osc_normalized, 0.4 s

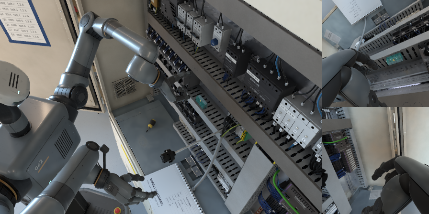R 453 0 1156, 59 50 -64, 73 -66 17, 40, tips 16 8 123, 27 85 125, 6 44 75, -13 41 67. L 503 359 1299, 73 66 -17, -16 40 90, 55, tips 16 3 124, 28 -95 125, 6 -44 75, -13 -40 67. Camera 615 -295 1974, -20 61 -77, 95 30 -2

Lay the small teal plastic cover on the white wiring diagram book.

[0.000, 0.000, 0.000, 0.000, 0.000, 0.000, 0.16, 0.000, 0.000, 0.000, 0.000, 0.000, 0.000, 0.000, 0.000, 0.000, 0.000, 0.000, 0.000, 0.032, 0.003, -0.177, -0.529, -0.266, 0.295, -0.16, 0.000, 0.000, 0.000, 0.000, 0.000, 0.000, 0.000, 0.000, 0.000, 0.000, 0.000, 0.000]
